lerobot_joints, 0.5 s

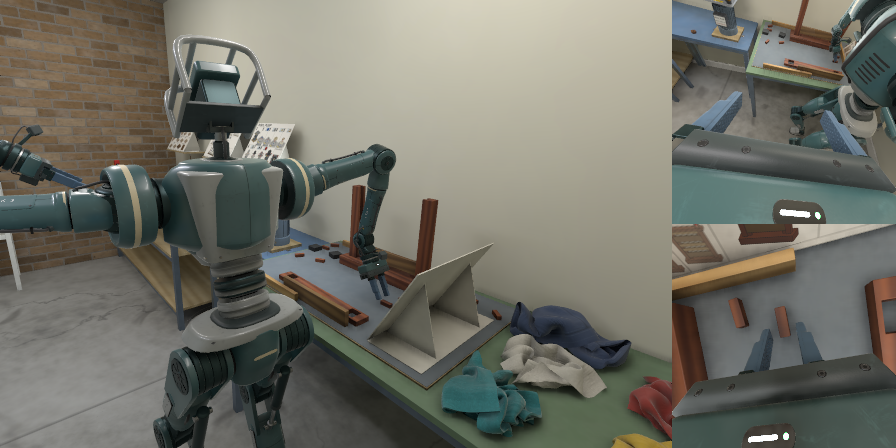R joints 41 116 -122 115 -107 42 2, -82 -526 46, -50 -1 -87, -2 100 0, 34. L joints 95 83 -74 106 150 -83 -61, 362 258 446, -3 -86 -51, -100 4 -1, 110. Torso joints 400. Base. Camera -813 390 620, 71 -66 -26, -67 -74 3
{"right_j1.pos": 41.0, "right_j2.pos": 116.5, "right_j3.pos": -121.8, "right_j4.pos": 114.8, "right_j5.pos": -106.6, "right_j6.pos": 42.2, "right_j7.pos": 2.3, "right_grip.pos": 31, "left_j1.pos": 95.4, "left_j2.pos": 83.0, "left_j3.pos": -73.8, "left_j4.pos": 106.2, "left_j5.pos": 150.1, "left_j6.pos": -82.9, "left_j7.pos": -61.2, "left_grip.pos": 100, "t1.pos": 400.1, "forward.pos": 0.0, "left.pos": 0.0, "turn_left.pos": 0.0}

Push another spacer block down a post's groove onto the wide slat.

{"right_j1.pos": 41.7, "right_j2.pos": 112.3, "right_j3.pos": -125.7, "right_j4.pos": 111.5, "right_j5.pos": -107.4, "right_j6.pos": 38.5, "right_j7.pos": 4.9, "right_grip.pos": 31, "left_j1.pos": 95.4, "left_j2.pos": 83.0, "left_j3.pos": -73.8, "left_j4.pos": 106.2, "left_j5.pos": 150.1, "left_j6.pos": -82.9, "left_j7.pos": -61.2, "left_grip.pos": 100, "t1.pos": 400.1, "forward.pos": -0.1, "left.pos": 0.0, "turn_left.pos": 0.0}
